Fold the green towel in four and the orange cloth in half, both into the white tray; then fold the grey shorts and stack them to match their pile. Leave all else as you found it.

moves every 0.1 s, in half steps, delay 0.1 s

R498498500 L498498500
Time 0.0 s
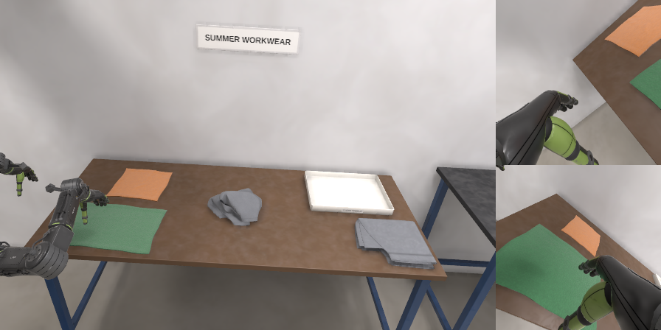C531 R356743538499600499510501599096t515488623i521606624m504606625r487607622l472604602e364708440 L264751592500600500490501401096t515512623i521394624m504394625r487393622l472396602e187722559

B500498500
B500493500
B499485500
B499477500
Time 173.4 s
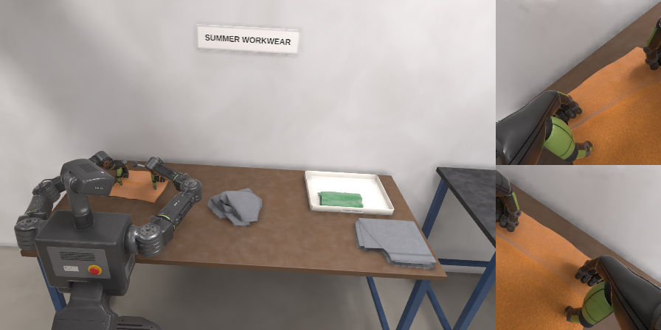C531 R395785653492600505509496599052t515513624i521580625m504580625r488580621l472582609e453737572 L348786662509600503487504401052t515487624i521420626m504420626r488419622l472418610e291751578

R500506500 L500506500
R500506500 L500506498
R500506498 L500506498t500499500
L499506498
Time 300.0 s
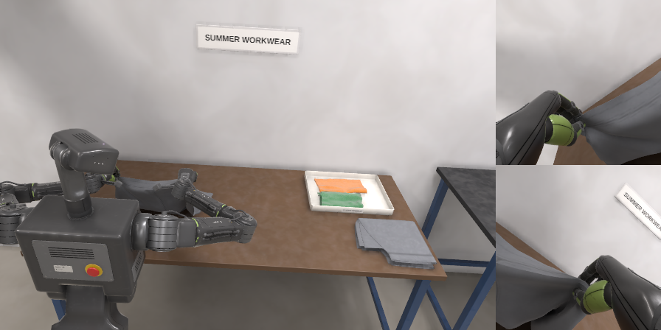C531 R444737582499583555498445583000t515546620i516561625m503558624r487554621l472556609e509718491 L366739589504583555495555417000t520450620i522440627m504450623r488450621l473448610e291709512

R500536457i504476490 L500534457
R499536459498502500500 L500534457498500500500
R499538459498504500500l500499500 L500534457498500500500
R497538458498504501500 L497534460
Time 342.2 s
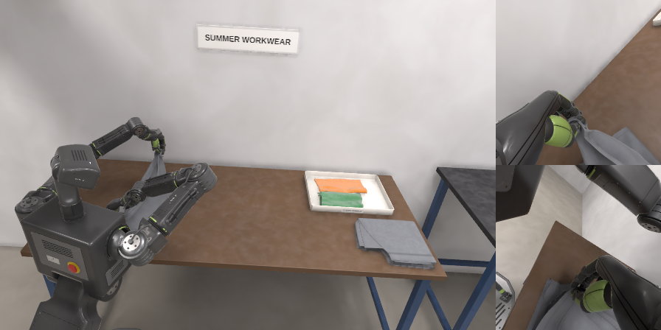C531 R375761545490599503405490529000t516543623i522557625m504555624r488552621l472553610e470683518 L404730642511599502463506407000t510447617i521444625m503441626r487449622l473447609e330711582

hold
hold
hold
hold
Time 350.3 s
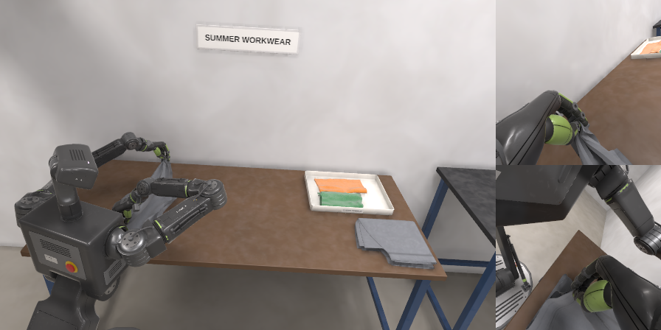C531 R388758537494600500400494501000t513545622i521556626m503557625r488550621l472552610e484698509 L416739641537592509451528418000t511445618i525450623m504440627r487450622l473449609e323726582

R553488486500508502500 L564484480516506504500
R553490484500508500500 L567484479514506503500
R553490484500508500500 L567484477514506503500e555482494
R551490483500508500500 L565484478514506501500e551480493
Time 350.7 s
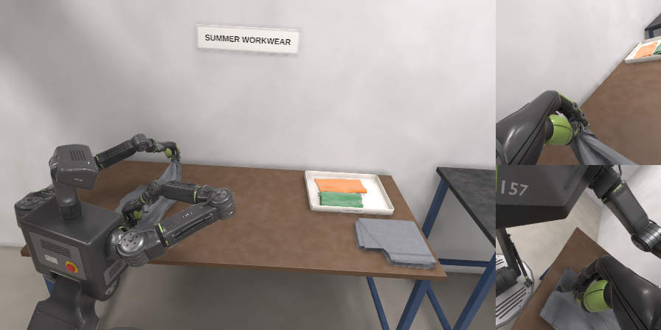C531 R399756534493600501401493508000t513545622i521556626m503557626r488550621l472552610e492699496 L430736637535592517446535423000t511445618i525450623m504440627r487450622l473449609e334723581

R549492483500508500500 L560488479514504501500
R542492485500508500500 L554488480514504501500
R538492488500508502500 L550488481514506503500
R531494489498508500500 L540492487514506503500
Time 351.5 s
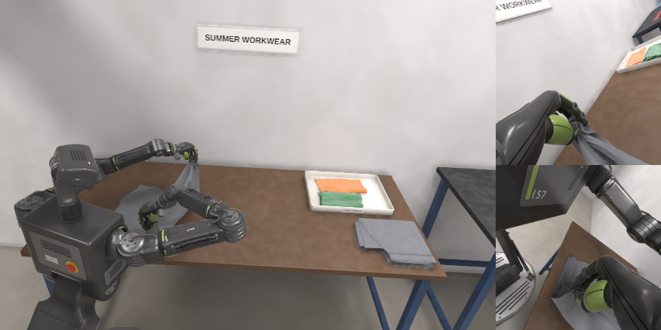C531 R415754530492600502402491519000t513544622i521556626m503557626r488550621l472551610e499704478 L449733632534589532438546436000t511445618i525451623m504440627r487450622l473449609e347721578

R496502499 L494504501500500500500
R492506500 L489510504496498501500
R490508500 L487514505496498501500
R487510501e500500510 L484516507496498499500
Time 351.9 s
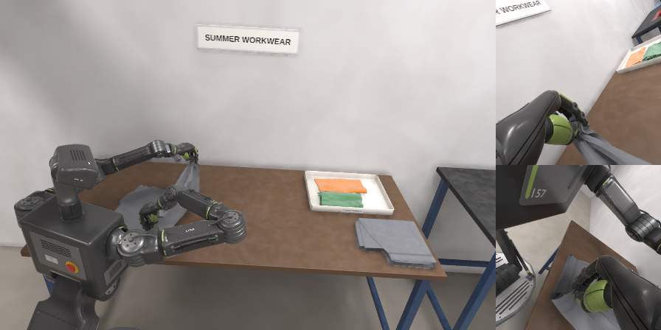C531 R414755530492600502402492520000t513544622i521556626m503557626r488550621l472551610e499704479 L449735632533589532438545435000t511445618i525451623m504440627r487450622l473449609e347722578

R487512501500498500500e500496510 L480518506496498499500
R485512501 L480518506
R485510503 L480516506498500500500
R485508503 L480514506496500501500
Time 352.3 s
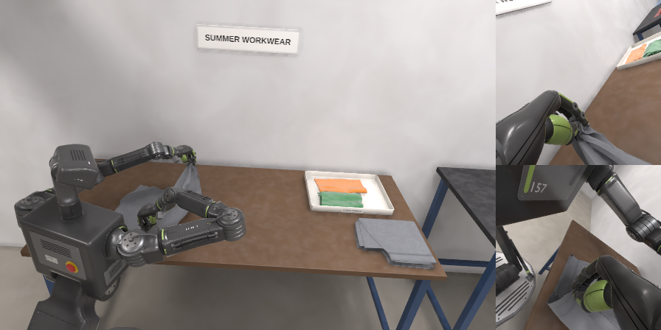C531 R412758530492600501402492519000t513544622i521556626m503557626r488550621l472551610e498703482 L445739633532590530439544434000t511445618i525451623m504440627r487451622l473449609e343724579

R485508501 L483512504
L487506501
hold
hold
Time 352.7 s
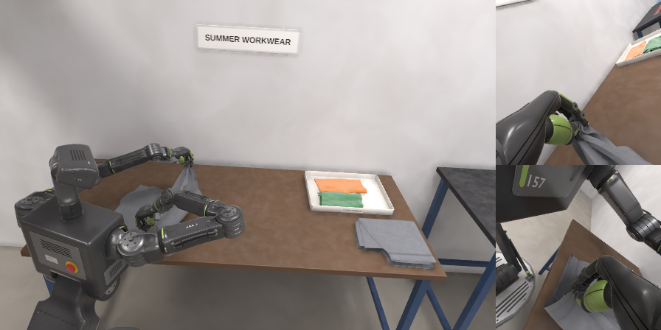C531 R410759531492600501402492519000t513544622i521556626m503557626r488550621l472551610e498703484 L442742634532590528439542433000t511445618i525451623m504440627r487451622l473449609e342726579

hold
hold
R496498499
R496498501 L496496501
R496498501
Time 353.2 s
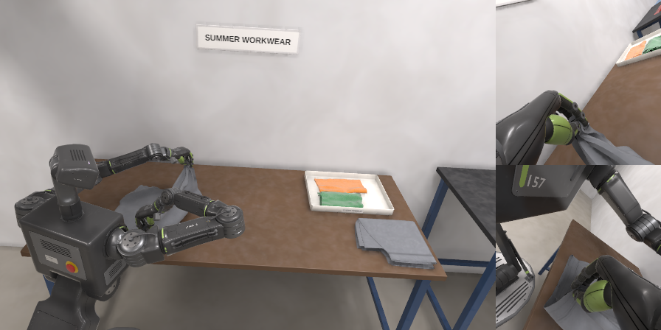C531 R410759531492600502402492519000t513544622i521556626m503557626r488550621l472551610e498703484 L442742634532591528439542433000t511445618i525451623m504440627r487451622l473449609e342726579

L496496501
hold
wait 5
R490498500500498500500 L494492501498496500500
R483500502 L491484504496494501500
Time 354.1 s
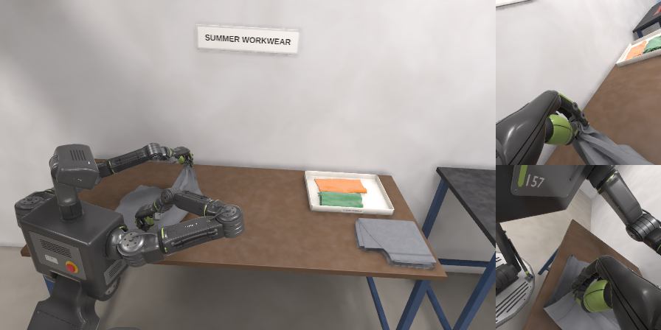C531 R410759531492600501402491519000t513544622i521556626m503557626r488550621l472551610e497703485 L442741635532591528440542432000t511445618i525451623m504440627r487451622l473449609e341725579

R479500503 L487478505493494503500
R479502503500498500500 L484478507493494503500
R477502503t505518492i499486494m501492497 L480480508493494503500
R474502504500498500500t506522490i499484493m501491496 L477480509493494503500
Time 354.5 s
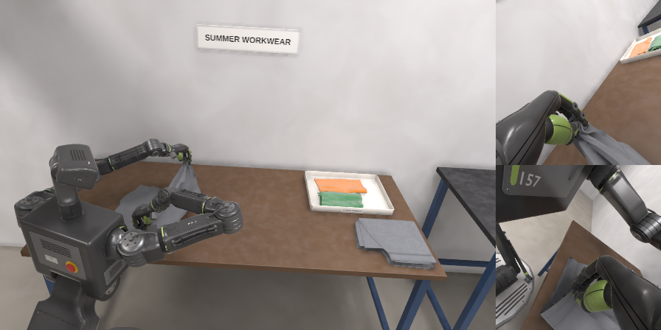C531 R406760532492600501402491517000t513544622i521556626m504557626r488550621l472551610e496702490 L439738636529593524442537427000t511445618i525451623m504440627r487451622l473449609e342722579

R470502503500498500500t506525487i499482492m501490495 L473482510493492504500
R469504503500496500500t507529485i499480491m501489495e486490532 L471486510491492504500
R469504503500494500500t507532481i498478489m501487494 L464490512489490502500
R468504505500494500500t508533480i499476489 L458496515488490499500
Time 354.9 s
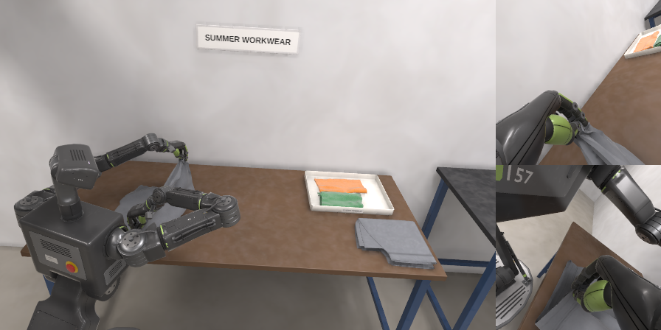C531 R400761534492600501401492514000t511545622i517556626m503557626r488550622l472551610e492701497 L433735638525595520446531421000t511445618i525451623m504440627r487451622l473449609e340719580

R464504504500494498500 L449502515484490498500e473492508
R462504504500492498500 L443504515482490498500e468498507
R462504504499490498500 L439506515482490498500e464502506
R464506506499490498500 L439508515482490496500e464506506
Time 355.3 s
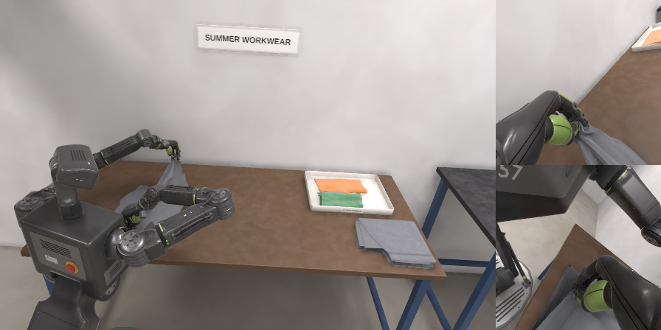C531 R393762535493600501401493509000t512545622i521556626m503557626r488550622l472551610e487699506 L422736641526596510453521414000t511445618i525451623m504440627r487451622l473449609e334719582

R464508506500490498500t508533480 L437516514485490492500
R462506504500488498500 L440520513487492487500
R462508504500488498500 L438526512487492485500
R464510504500488498500 L438530510487492485500
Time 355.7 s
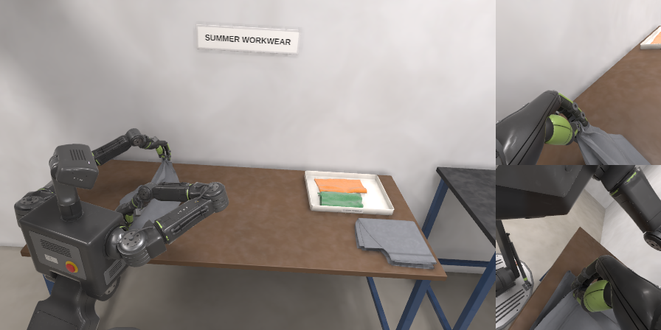C531 R385764537495600500400495500000t512545622i521556626m503557626r488550622l472551610e481700515 L410741644533594502460515410000t511445618i525451623m504440627r487450622l473449609e322724582

R464510506500488498500t508530483i499479490m501488494 L440534509487492485500
R464510504500488498500t506524488i499482492m501490495e463504537 L444536510488492483500
R466512504500488498500t505516493i499487494m501492496e466504533 L446538510490494483500
R468512505501486496500t505514495i500488495m501493497 L447538508490496483500t509479486
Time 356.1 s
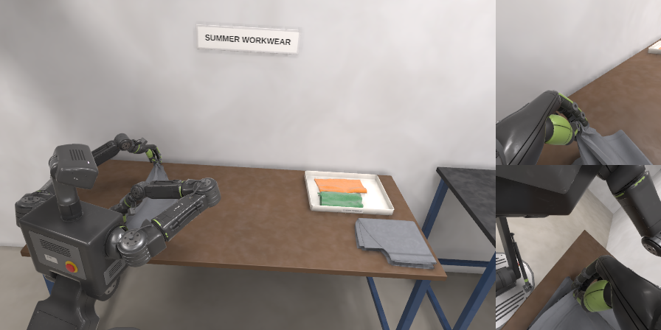C531 R378767538496600499400496491000t512545622i520556626m503557626r488550622l472551610e473701522 L398749646545589496467512406000t511445618i525451623m504440627r487450622l473449609e311733581

R469514503501486496500 L451540507493498484500
R469514501500486498500 L453544510495498485500
R473516502500486498500 L455544508495498487500
R475516502500488498500r500499500l500499500 L459542507493498486500
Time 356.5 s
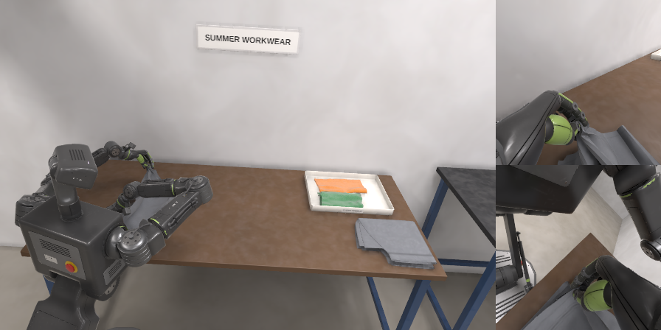C531 R371770540499600499402499481000t512545623i522556626m503557626r488550622l472551610e466704529 L388759648554584492470511405000t511445618i525451623m504440627r487450622l473449609e301740577

R477516501500488498500 L464540506495500487500
R480514499502488499500 L468538505497500487500
R484514498503490497500 L475532502498500489500e482518488
R486514499501492496500 L479528501497500493500e486510491
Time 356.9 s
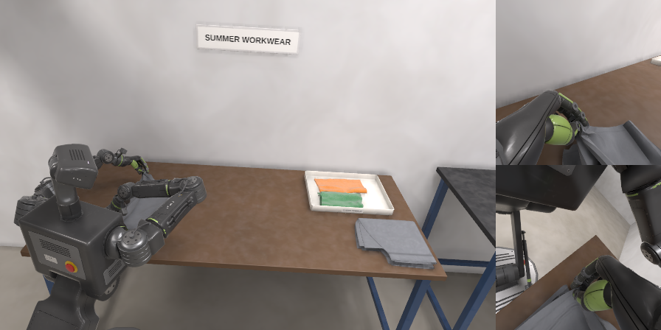C531 R367774540501600500404501473000t512545623i522556626m503557626r488549622l472551610e460707533 L381767650562578490471511405000t511445618i525451623m504440627r487450622l473449609e296746573

R488514499501494496500 L481526502
R490512498503494497500 L483526502499500498500
R490512498503494497500 L485520501499500496500
R492510498501494496500 L488520499499500496500
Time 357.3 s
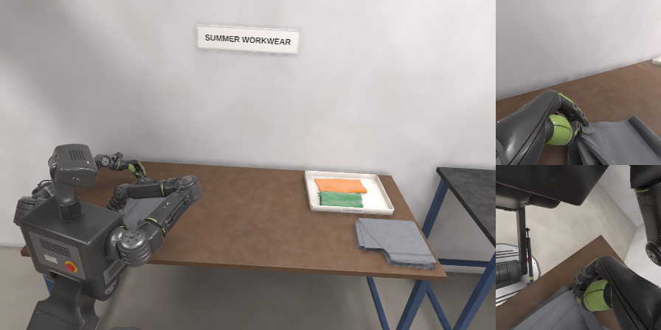C531 R364777541504600501405504468000t512545623i522556626m503557626r488549622l472551610e455708535 L377773650564576489471510405000t511445618i525451623m504440627r487450622l473449609e294748572

R494510499 L490516500
R494508499502496499500e487496505 L492514500499500498500
R497508497502496499500e487496505 L494512499
R499506498500496498500 L496510499500500498500
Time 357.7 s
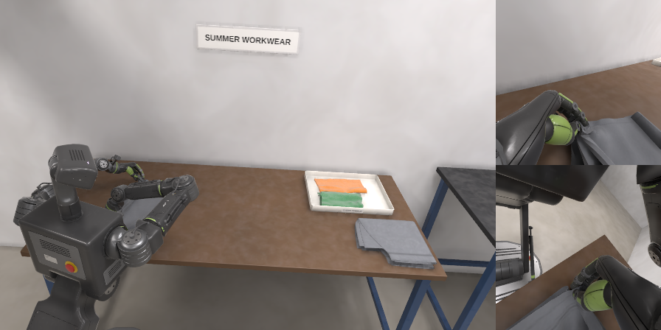C531 R363779541506600502407506465000t512545623i522556626m503557626r488549622l472551610e452708537 L375777651565575488471510405000t511445618i525451623m504440627r487450622l473449609e294750571

R499502498500498498500 L498502500500500498500
hold
hold
L501498496
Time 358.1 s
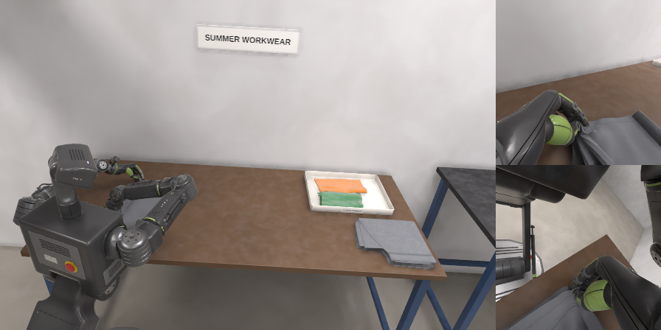C531 R363780541507600502407507464000t512545623i522556626m503557626r488549622l472551610e451708537 L375778651566574488471510405000t511445618i525451623m504440627r487450622l473449609e294750570

hold
hold
R503498497 L503498497
R505498497 L505498495
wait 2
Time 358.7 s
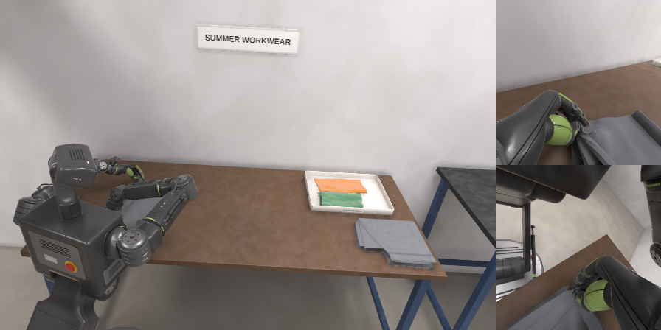C531 R363780541507600502407507464000t512545623i522556626m503557626r488549622l472551610e452708537 L375778650566574488471510405000t511445618i525451623m504440627r487450622l473449609e294751570

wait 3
R501498496
hold
Lt509480487
Rt504508497i498491497m501494498r500502500l500502500 Lt507488494i495509496m501514494r500498500l500498500
Rt503498500i499498498m501498498r499506500l500508500 Lt505506503i496500500m500507497r500494500l500495500
Rt503491502i499501499m501500499r500508500l500507500 L500498498t504518507i497493502m500503498r500492500l500494500
R500498498t503491502m500501499r500507500l501506500 Lt507521507i499492502m500503497l500495500
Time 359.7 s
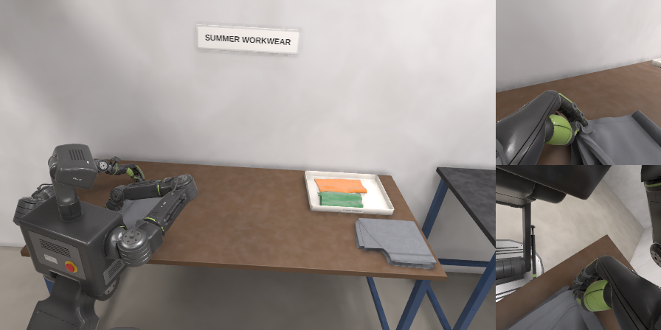C531 R363780541507600502407507464000t513542623i521556625m504557626r487553622l472555609e452708537 L375778650566574488471510405000t509446618i522449624m503439628r487447622l473446609e294751570

Rt502493501i500502500l500504500 L500498498t509523507i498492501l500495500
Rt500497500 Lt508516503i498495500
Rt499500500 Lt501502500i500499500
Rt500499500i500502500m500502500r500503500l500503500 Lt498499499i501499500m500497500r500497500l500497500
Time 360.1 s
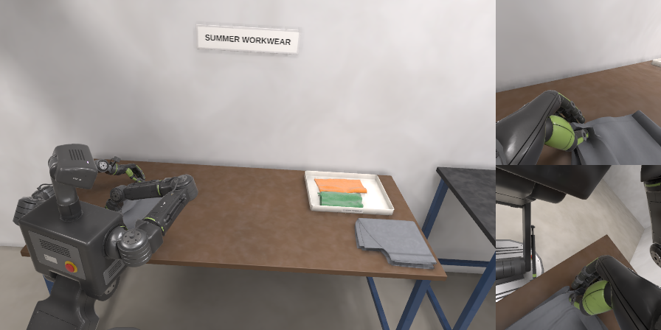C531 R363780541507600502407507464008t515535624i521558625m504558625r488558622l472560609e452708537 L375778651566574488471510405013t518470625i520440625m504443625r487442622l473440609e294751570

Rt500499500 Lt498497499l500497500
R499500498t500496500i500504500m500505500r500505500l500505500 L499498498t499501500i500497500m500495501r500495500l500495500
Rr500503500
R499498498t500494500i500506500m500506500r500505500l500505500 L496498499t499505500i500495500m500495500r500494500l500495500
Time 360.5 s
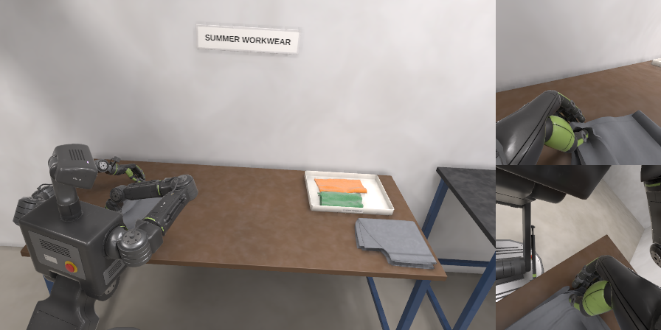C531 R363780541507600502407507464014t515533624i521561625m504562625r488562622l472564610e452709537 L375778651566574488471510405014t515468624i521439625m504438625r487438622l472436609e294751570

L496498499i500496500l500496500
Rt500494500i500506500m500505500r500506500l500505500 L497496497t500506500i500494500m500495500r500495500l500495500
R500494498500504502500r500504500 L495494497503502505500m500496500r500496500l500496500
R499486498499510504500t500494500i500506500m500505500r500506500l500506500 L492488498504502509500t500506500i500494500m500494500r500495500l500494500
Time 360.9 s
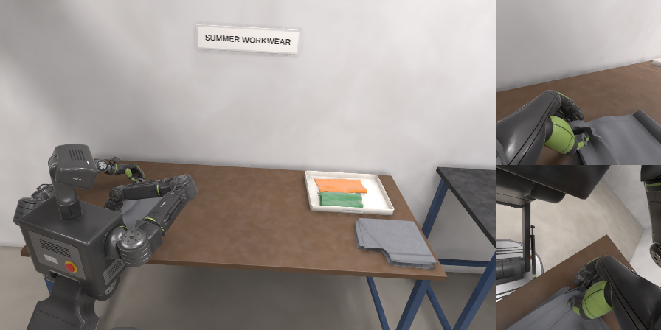C531 R363780541507600502407507464026t515526624i521567625m504567625r488568622l472570610e452708537 L374778651566574488471510405026t515473624i521433625m504433625r487432622l472430609e293750570

R499472498498516508500 L486476499505502515500
R500462498498520508500t500494500i500505500m500506500r500505500l501506500 L482466500506502518500t500506500i500495500m500494500r500495500l500495500
R502458499498522508500t500496500m500504500 L482462500506502518500
R504458499501524506500t500495500i500504500m500505500r500504500l500504500 L484464498506504520500t500505500i500496500m500495500r500495500l500496500
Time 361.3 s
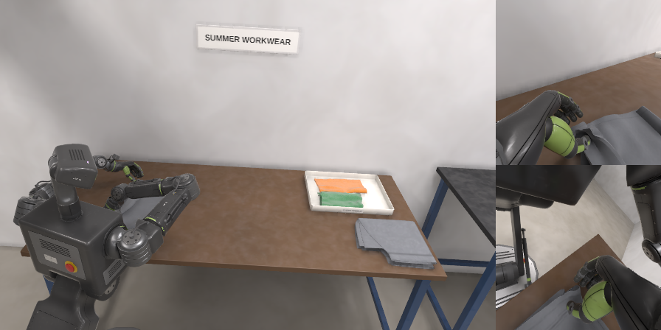C531 R362774541502600500403502476038t515520624i521573625m504573625r488574622l472576610e456704534 L370774651557581490469511406038t515479624i521427625m504427625r487426622l472424609e291745572

R510462500501528506500e519454480 L485464494506506520500i500497500l500497500
R520466503501534504500t500496500i500504500m500504500r500504500l500504500 L487466493508510518500t500504500i500496500m500496500r500496500l500496500
R530470503501536504500 L488470489506512518500
R540472505501534504500t500497500i500504500m500503500r500504500l500504500 L489472487506510518500t500504500i500496500m500497500r500497500l500496500
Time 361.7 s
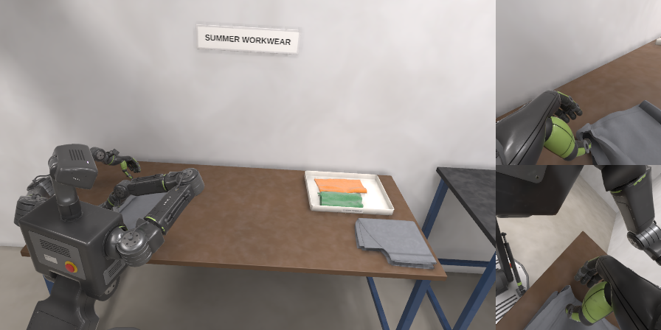C531 R365767541498600501400498499047t515516624i521578625m504578625r488578622l472581610e461693529 L366767651545589491462510408047t515484624i521423625m504422625r487422622l472420610e290740573

R548474507499532504500 L491472484506510518500
R554474508499532504500t501497500i500503500m500503500r500503500l500503500 L492474482504510517500t500503500i500497500m500497500r500497500l500497500
R556478507501530504500e538466451 L492476480505510515500
R556480507501528502500t500497500i500503500m500503500r500503500l500502500 L492476480505508513500t500503500i500497500m500497500r501497500l500498500
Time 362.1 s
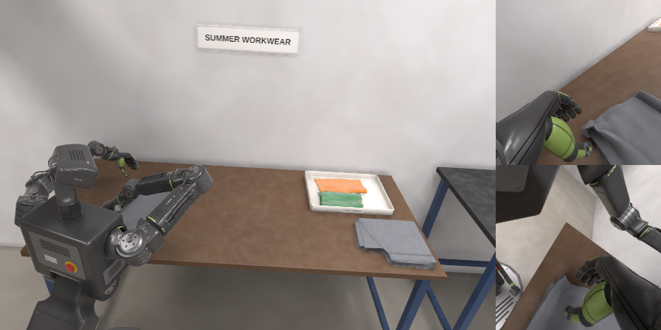C531 R375761544495600501403495523053t515513624i521581625m504581625r488582622l472585610e470686519 L364762648532594492454508411054t514488624i521419625m504419625r487419622l472416610e289736574

R555482509501524502500r500502500 L492478482503508513500i500498500
R554484508500522502500t500497500i500502500m500502500r500502500l500502500 L496482483504506511500i500498500r500497500l500498500
R550486507500520502500t500498500 L498484483504506511500
R540490505500516500500 L499486485502506509500
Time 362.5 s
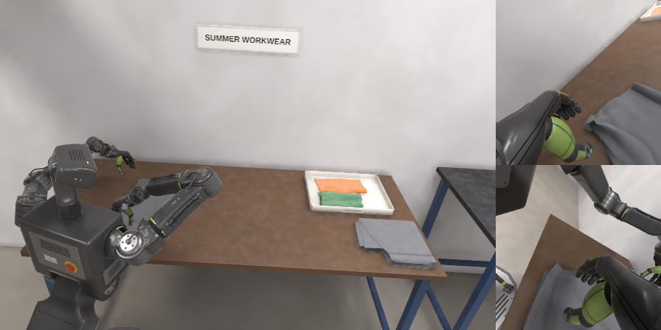C531 R387758546494600503409493540059t515510625i521584625m504584625r487584622l472587610e478683509 L362759644523597493449506414058t514490624i521417625m503416625r488416622l472414610e288734574

R522494501500508500500 L498490491
hold
hold
L500498498
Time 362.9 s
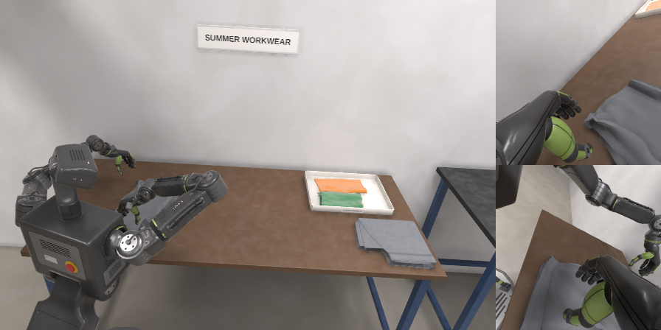C531 R391757546493600503411493545060t515509625i521584625m504584625r487585622l472587610e480684506 L361757643520598493447505415059t514490624i521416625m503416625r487415622l472413610e288733574

R504498499500502500500i500501500m500501500r500501500 L505498495502500500500
R515496506500508500500 L518502486505498503500
R528496511500516500500t500498500i500502500m500502500r500502500l500501500e508492481 L528506476509496506500
R536496514500520502500r500501500e512492476 L536508469511494507500
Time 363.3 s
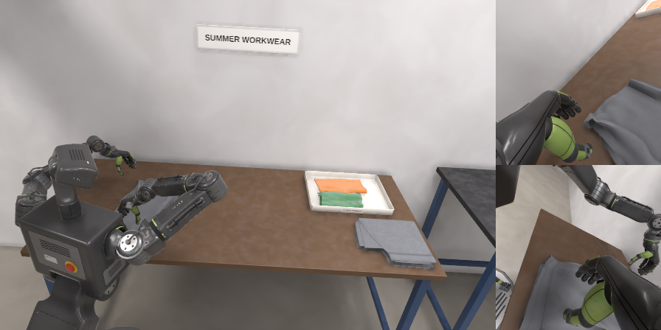C531 R392757548494600503413493548061t515509625i521585625m504585625r487585622l472587610e481683504 L363758642519598496448506415059t514490624i521416625m503416625r487415622l472413610e288734574

R540496515500522502500t500498500i500502500m500502500r500502500l500501499 L539510466511494507500
R541496516500526502500 L541514466512494509500
R543496518498528501500t500498500i500502500m500502500r500502500l500502499 L543516467514494509500e515506506
R543494520498528501500l500504499 L543518467514494509500
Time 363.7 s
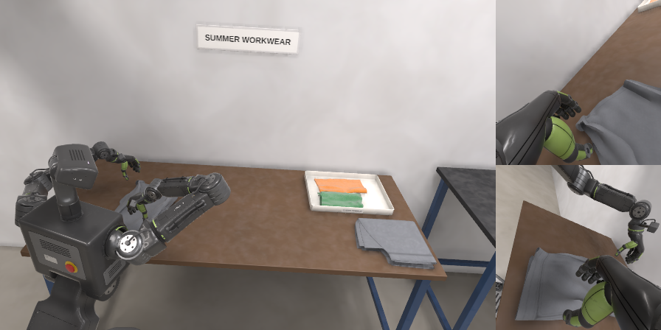C531 R401756551493600503423492563064t515507625i521587625m504587625r487587622l473586610e485682498 L372761636513599505451511413059t514490624i521416625m504416625r487415622l472413610e290735574

R543496520498530501500t500497500i500502500m500502500r500502500l500506498 L538520468516492510500
R543496520498532501500t500498500 L533522471518492510500
R540496522498532501500t500498500i500502500m500502500r500502500 L528524476516494510500
R538496523500530502500e505498489 L523528481511496507500
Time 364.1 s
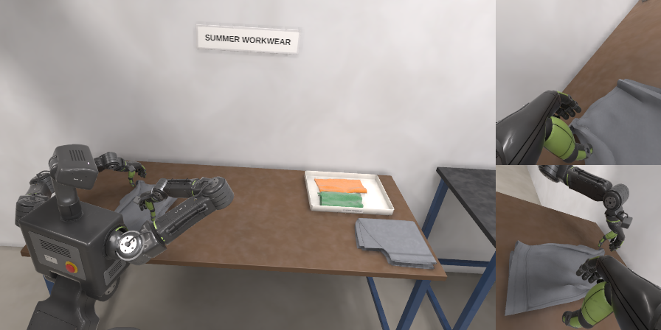C531 R410756556492600503439493579069t515505625i521589625m504589625r487589622l473590609e487683494 L379765630506598518455519413059t514490624i521416625m504416625r487415622l472413610e295738576

R537498525500528502500t500498500i500502500m500502500r500502500l499503499e504498493 L518534484505498503500
R537498527498528501500 L513540487
R537498527498526501500t500498500i500502500m501502500r500502500l499504499 L513542489
R531498524498526501500 L511542490
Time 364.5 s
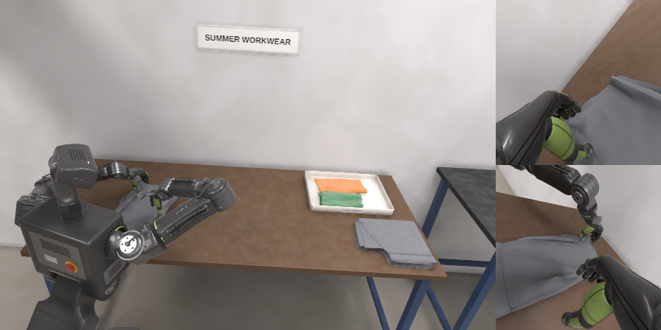C531 R418756562491600503458494591073t515503625i521591625m504591625r487591622l473591609e488683493 L383774627503598522456521413059t514490624i521416625m504416625r487415622l472413610e297743575

R526498520498526501500t500498500m500501500 L508536492
R516498512500524502500t500499500r500501500 L503526495
R507498506500518502500 L495514497
R502498500500510500500 L480506499
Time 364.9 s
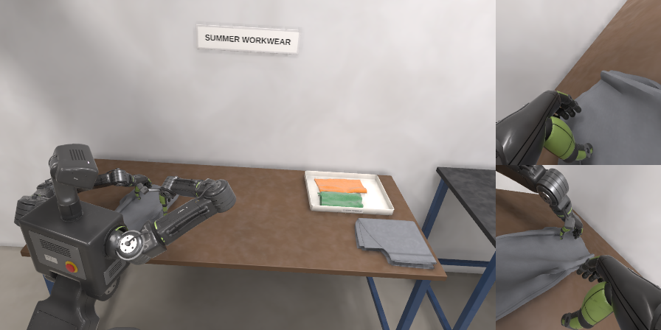C531 R423756566490599503475494597075t515501625i521592625m504592625r487593622l472594608e488684493 L385781626503598522455521413059t514490624i521416625m504416625r487415622l472413610e298746574

R500498500 L462502504
L452498505
L448496504
L450494505
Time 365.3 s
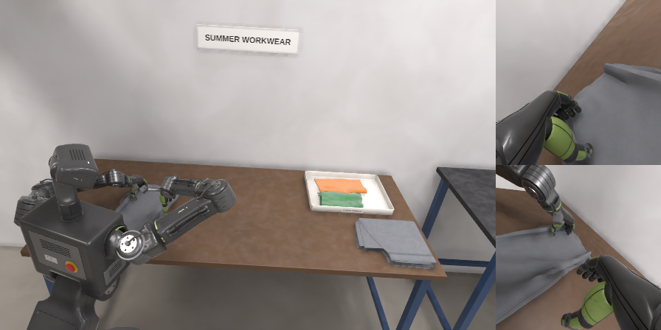C531 R423756567490599503478495597075t515501625i521592625m504592625r487593622l472594608e488684493 L377781627503598522455521413059t514490624i521416625m504416625r487415622l472413610e290745571

L452490505e460482489
L454486504e461478489
L454484504500498500500
L452488505
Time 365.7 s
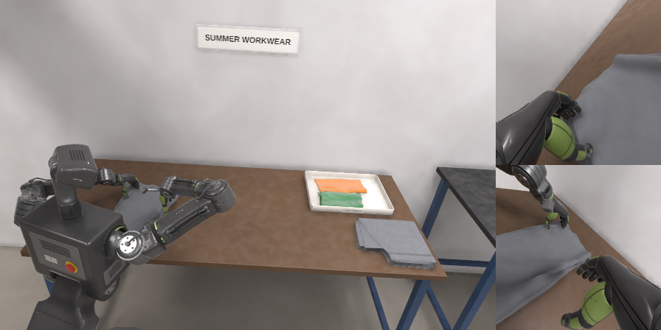C531 R423756567491599503477495597075t515501625i521592625m504592625r487593622l472594608e488684493 L366780628503598522455521413059t515490624i521416625m504416625r487415622l472413610e281741568

L448494504
L450494505
L450492503
L452488501
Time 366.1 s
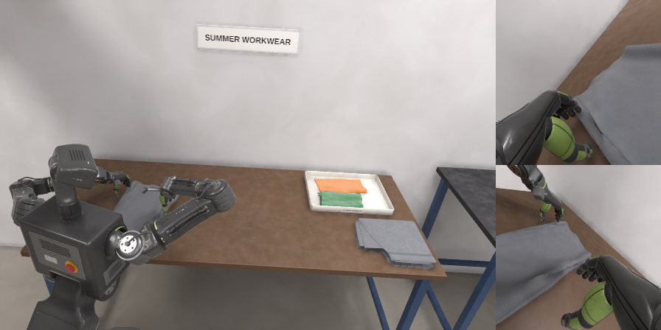C531 R423756567491599503477495597075t515501625i521592625m504592625r487593622l472594608e488684493 L355778630503598522456521413059t515490624i521416625m504416625r487415622l472413610e273738564

L455484500t500501500i500499500m500499500
R500498498500502500500 L464480498498500500500
R500498498500504500500 L473476494497498497500t500503500i500497500m501497500r500498500l500498500
R498498500500512502500e494494507 L486472489493494496500i500498500
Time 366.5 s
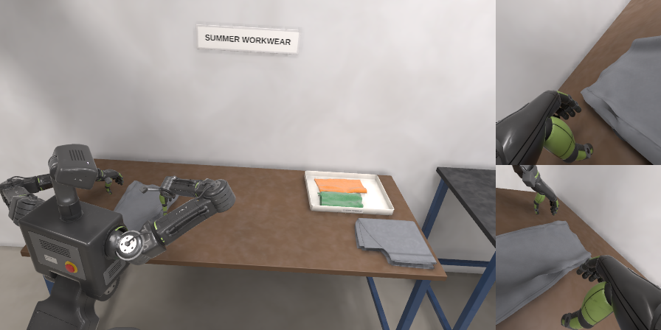C531 R423756567491599503478495598075t515501625i521592625m504592625r487593622l472594608e488684493 L346775630503598521456520412060t514491624i521415625m504416625r487415622l472413610e267734560

R497498503500520502500 L493470486489490493500t501504500i500497500m500496500r500497500l501497499
R496498509501522502500 L496466483487488493500
R493498511501520502500 L494466480487488493500t500503500i500497500m500497500r500497500l500497499
R491498512500520502500 L495464478487490493500
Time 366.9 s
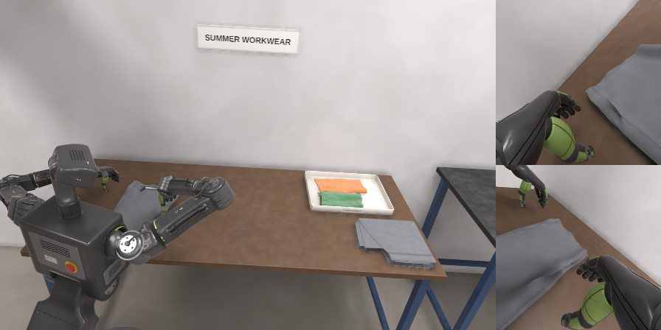C531 R422756568490599505492494599075t515501625i521592625m504592625r487593622l472594608e486683497 L345769626507599514464515408068t515494625i521412625m504412625r487412622l473412609e266732559

R491498514500518502500 L497462477487492495500t500503500i500497500m500497500r500497500l499495498
R490498516501516502500 L497462477489492495500m500498500
R492498517501516502500 L497464479491492496500t500503500i500497500m500498500r500497499l500497499
R492498515500514502500 L497468479491492496500
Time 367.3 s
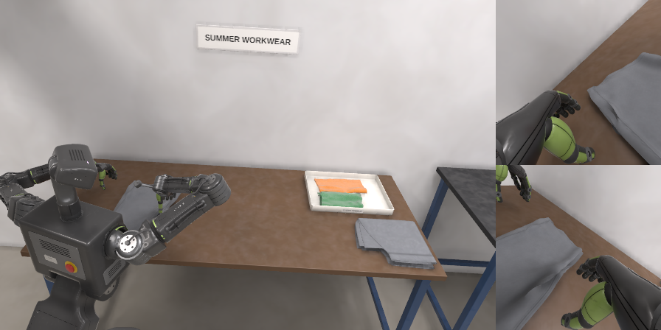C531 R420756572489599506505494600075t515501625i521592625m504592625r487593622l472594608e483683502 L344762622511599506471509405073t515497625i521409626m504409625r487409622l473410609e265729559

R493498511500512502500 L498470481493494496500m500499500
R497498505 L499482487
hold
hold
